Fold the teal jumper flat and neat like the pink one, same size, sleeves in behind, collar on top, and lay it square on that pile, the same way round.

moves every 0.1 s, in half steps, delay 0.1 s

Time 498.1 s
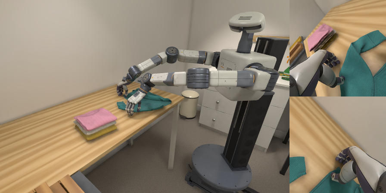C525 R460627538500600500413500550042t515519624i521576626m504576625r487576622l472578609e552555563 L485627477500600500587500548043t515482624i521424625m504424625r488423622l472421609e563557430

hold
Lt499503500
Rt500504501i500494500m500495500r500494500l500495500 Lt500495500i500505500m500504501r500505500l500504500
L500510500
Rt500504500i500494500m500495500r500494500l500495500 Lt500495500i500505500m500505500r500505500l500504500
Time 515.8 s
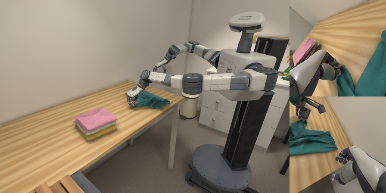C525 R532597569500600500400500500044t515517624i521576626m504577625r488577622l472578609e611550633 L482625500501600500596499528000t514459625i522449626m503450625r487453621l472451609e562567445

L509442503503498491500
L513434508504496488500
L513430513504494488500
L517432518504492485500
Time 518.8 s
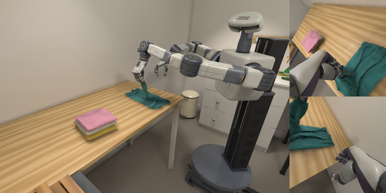C525 R537597577500600500400500506044t515517624i521576626m504577625r488577622l472578609e620550636 L497588515531594515584466541000t514459624i522449626m503450625r487453621l472451609e561549459

L498500465500494500500 B500500484
L496500462500494500500 B500500483
L496500462500494500500 B500500483
L496500457500492500500 B500500482
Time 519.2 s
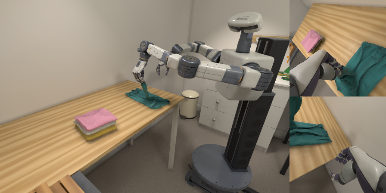C525 R542597583500600500401500511044t515517624i521576626m504577625r488577622l472578609e627550638 L497588515531594515584466541000t514459624i522449626m503450625r487453621l472451609e557550456

L496500455500492500500e495498456 B500500481
L495500453500492500500e495496456 B500500480
L496500455500492500500e496498457 B500500480
L497500452500492500500 B500500479
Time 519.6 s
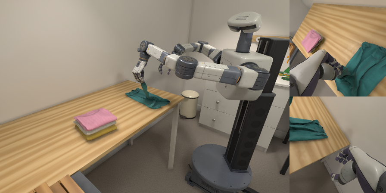C525 R547597590500600500402500517044t515517624i521576626m504577625r488577622l472578609e636550640 L497588515531594515584466541000t514459624i522449626m503450625r487453621l472451609e553550452

L496500450500492500500 B500500479
L495500448500490500500 B500500478
L496500447499490498500 B500500477
L495500446499490498500 B500500476
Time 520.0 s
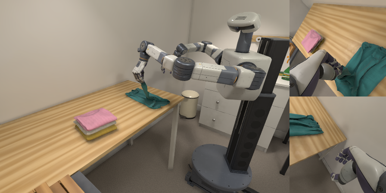C525 R553597598500600500403500524044t515517624i521576626m504577625r488577622l472578609e645550641 L497588515531594515584466541000t514459624i522449626m503450625r487453621l472451609e549551450

L495500446500490500500 B500500476
L495500446500490500500 B500500477
L496500443500490500500 B500500476
L496500443500490500500e502498448 B500500475
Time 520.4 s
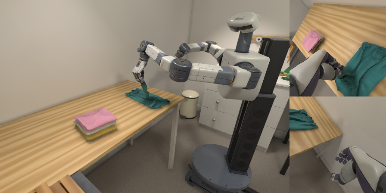C525 R561597605500600500405500531044t515517624i521576626m504577625r488577622l472578609e656550642 L497588515531594515584466542000t514459624i522449626m503450625r487453621l472451609e545552447

L496500443500490500500 B500500475
L496498443500490500500 B500500476
L496500443499490498500 B500500476
L495500441499490498500 B500500475
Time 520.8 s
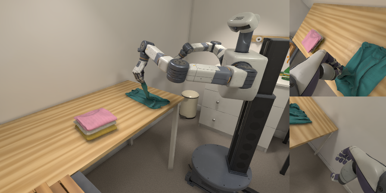C525 R569597612500600500408500538044t515517624i521576626m504577625r488577622l472578609e667550641 L497588515531594515584466542000t514459624i522449626m503450625r487453621l472451609e541552446

L494500444500490500500 B500500475
L496500443500490500500 B500500475
L496500443500492500500 B500500476
L495500446500492500500e505500453 B500500476
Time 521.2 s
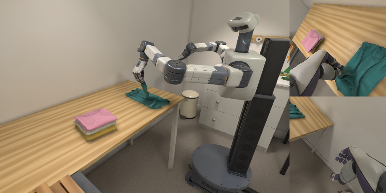C525 R578597619500600500411500545044t515517624i521576626m504577625r488577622l472578609e678550640 L497588515531594515585466541000t514459624i522449626m503450625r487453621l472451609e538553444

L495500446500490500500e507496452 B500500476
L496500447500490500500 B500500477
L496500447500490500500 B500500478
L495500448499492498500 B500500479
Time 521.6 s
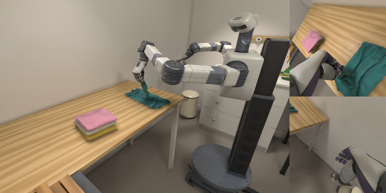C525 R587597624500600500414500551044t515517624i521576626m504577625r488577622l472578609e688550639 L497588515530594515584466541000t514459624i522449626m503450625r487453621l472451609e535553443

L494500451499492498500 B500500479
L495500453500492500500 B500500479
L496500455500492500500 B500500479
L497500456500492500500 B500500481
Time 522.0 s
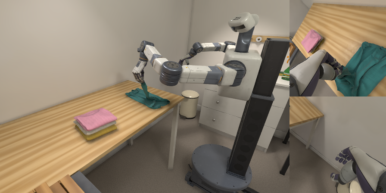C525 R595597629500600500418500557044t515517624i521576626m504577625r488577622l472578609e697550637 L497588515531594515585466541000t514459624i522449626m503450625r487453621l472451609e533554443

L496500457500492500500 B500500482
L496500457500492500500 B500500482
L496500462500492500500 B500500483
L497500463500494500500 B500500484
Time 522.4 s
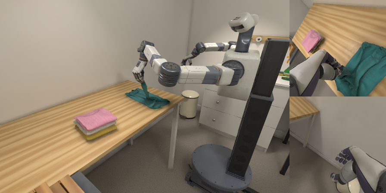C525 R603597632500600500421500561044t515517624i521576626m504577625r488577622l472578609e704550634 L497588515531594515584466541000t514459624i522449626m503450625r487453621l472451609e531555442

L497500466500494500500 B500500485
L496500469 B500500486
L497500471500496500500 B500500487
L498500472500494500500e506494477 B500500489
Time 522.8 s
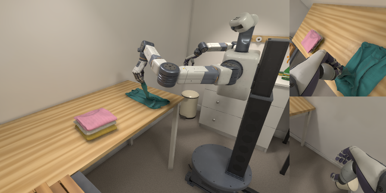C525 R608597634500600500424500565044t515517624i521576626m504577625r488577622l472578609e710550632 L497588515531594515585466541000t514459624i522449626m503450625r487453621l472451609e530556442

L498500475 B500500490
L498500479500496500500 B500500491
L498500482 B500500491
L497500485499498498500 B500500493
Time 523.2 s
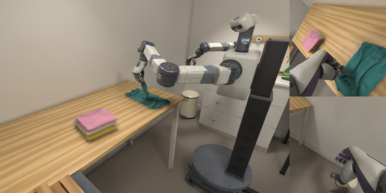C525 R612597636500600500426500567044t515517624i521576626m504577625r488577622l472578609e714550631 L497588515531594515585466541000t514459624i522449626m503450625r487453621l472451609e529555442

L498500487499498498500 B500500494
L499500488500498500500 B500500495
L500500493
L499500496500498500500 B500500498
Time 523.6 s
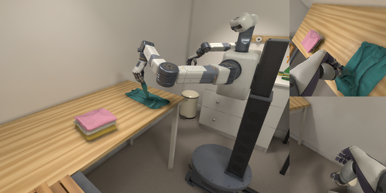C525 R614597636500600500427500568044t515517624i521576626m504577625r488577622l472578609e716550630 L497588515531594515585466541000t514459624i522449626m503450625r487453621l472451609e529556442

hold
hold
hold
L500498500500494500500
L501494502500486500500e501486502
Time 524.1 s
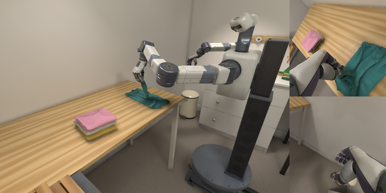C525 R615597637500600500427500568044t515517624i521576626m504577625r488577622l472578609e716550630 L497588515531594515584466542000t514459624i522449626m503450625r487453621l472451609e529556442

L502492503502478499500
L502488503502474499500e501478504
L502488503502470499500e502468506
L502488503502466499500e501470509
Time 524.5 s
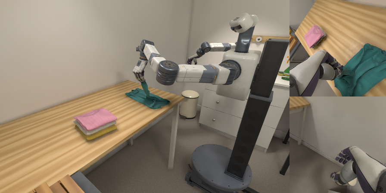C525 R615597637500600500427500568044t515517624i521576626m504577625r488577622l472578609e716550630 L497586516528594521576465555000t514459624i522449626m503450625r487453621l472451609e529550443

L504490502501464497500e501478509
L504490502502466496500e503472508
L502490503503466498500e503472508
L502488503502464499500e502476511
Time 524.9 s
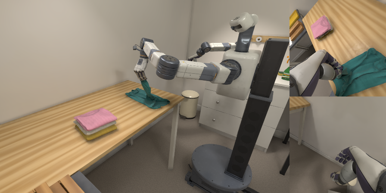C525 R615597637500600500427500568044t515517624i521576626m504577625r488577622l472578609e716550630 L498584517523593530558462572000t514459624i522448626m503450625r487453621l472451609e530545445

L502490503502464499500e504474509
L502492503502466499500e504474509
L503492505502466499500e506470508
L502492503502466499500e505472511
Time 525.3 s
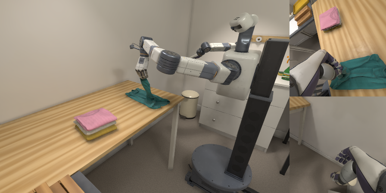C525 R615597637500600500427500568044t515517624i521576626m504577625r488577622l472578609e716550630 L498582518515592536537461584000t514458624i522448626m503451625r487453621l472451609e530539447

L502492503500464500500e505474511
L503494505500464500500e505476511
L503494505502466499500e507472510
L502494503502466499500e508472509
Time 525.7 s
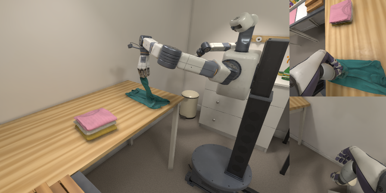C525 R615597637500600500427500568044t515517624i521576626m504577625r488577622l472578609e716550630 L498581519505592539513460591000t514458624i522448626m503451625r487453621l472451609e532533449

L502494503500466500500e508474512
L503494505500466500500e509474513
L502494506502468499500e508476512
L502496506502470499500e507480510
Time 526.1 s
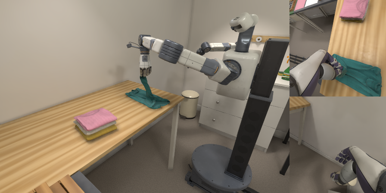C525 R615597637500600500427500568044t515517624i521576626m504577625r488577622l472578609e716550630 L498579520495592540490460591000t514458624i522448626m503451625r487453621l472451609e534528452

L503500505500478500500e514462514
L501498502500484500500e525444517
L500496500500490500500
hold
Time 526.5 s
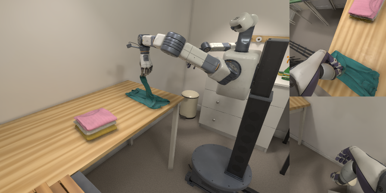C525 R615597637500600500427500568044t515517624i521576626m504577625r488577622l472578609e716550630 L498579521489591539475459588000t514458624i522448626m503451625r487453621l472451609e537520454

hold
hold
hold
hold
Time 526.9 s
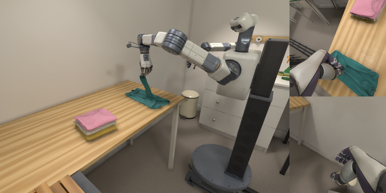C525 R615597636500600500427500568044t515517624i521576626m504577625r488577622l472578609e716550630 L498579521489591539475459588000t514458624i522448626m503451625r487453621l472451609e537520454

hold
L491508504
L483520511
L476530518e493508526
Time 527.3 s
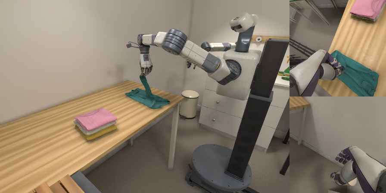C525 R615597636500600500427500568044t515517624i521576626m504577625r488577622l472578609e716550630 L497580521489591539475459588000t514458624i522448626m503451625r487453621l472451609e536521456

L469536523
L466542525501500502500
L463548527
L462550530
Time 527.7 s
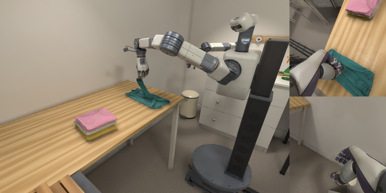C525 R615597637500600500427500568044t515517624i521576626m504577625r488577622l472578609e716550630 L491588526489591539475459588000t514457624i522448626m503451625r487453621l472451609e534525464

L465552530
L468552531503498501500
L469552530504496502500e487544535
L470554527504496502500
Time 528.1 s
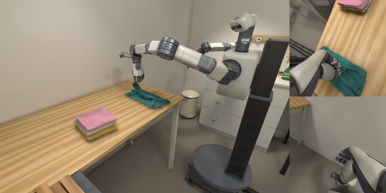C525 R615597637500600500427500568044t515517624i521576626m504577625r488577622l472578609e716550630 L483600533488591540474458587000t514457624i522448626m503451625r487453621l472451609e531533473

L471556529
L472554530503498501500
L473554532503496501500
L478550529
